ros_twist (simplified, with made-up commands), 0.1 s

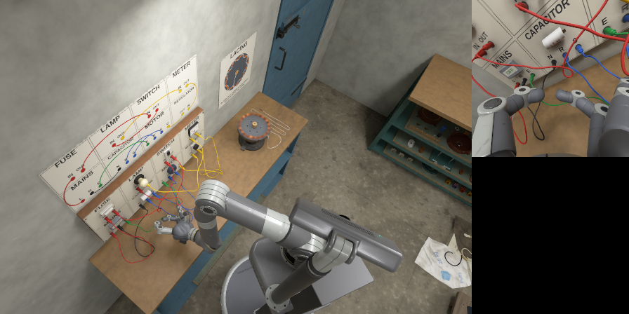R 459 474 956, 72 65 -25, 40 -68 -61, 19, tips 0 -22 158, 30 124 158, 0 20 160, -30 124 158. Base. Camera -119 443 2381, 47 -26 -85, -38 -92 7

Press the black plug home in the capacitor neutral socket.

twist: {linear: {x: 0.061, y: 0.025, z: -0.007}, angular: {x: 0.09, y: -0.15, z: -0.15}}
gripper: {position: 0.019}
thumb: {thumb_x: 0.000, thumb_y: 0.000, thumb_z: 0.000}
index: {index_x: 0.000, index_y: 0.000, index_z: 0.000}
middle: {middle_x: 0.000, middle_y: 0.000, middle_z: 0.000}
ring: {ring_x: 0.000, ring_y: 0.000, ring_z: 0.000}
cmd_vel: {linear: {x: 0.000, y: 0.000}, angular: {z: 0.00}}
